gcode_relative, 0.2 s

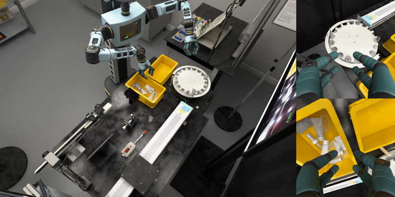R 460 -81 944, 35 13 -93, 5 99 16, 31, tips 19 -24 131, 19 23 131, -19 23 131, -19 -23 131. L 531 283 1027, 66 -24 -71, -34 -94 0, 30, tips 19 23 131, 19 -23 131, -19 -23 131, -19 24 131. Base. Camera 1170 -691 2110, -40 35 -85, 60 80 5

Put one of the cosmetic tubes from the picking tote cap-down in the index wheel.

T1 G91 G1 X0.6 Y-30.1 Z-14.4 A0.0 B0.0 C0.0 S24.7
T1 M100 (thumb) 0.0 1.6 -0.1
T1 M100 (index) 0.0 -1.4 -0.1
T1 M100 (middle) 0.0 -1.5 -0.1
T1 M100 (ring) 0.0 1.5 -0.1
T2 G91 G1 X0.0 Y0.0 Z0.0 A0.0 B0.0 C0.0 S29.4
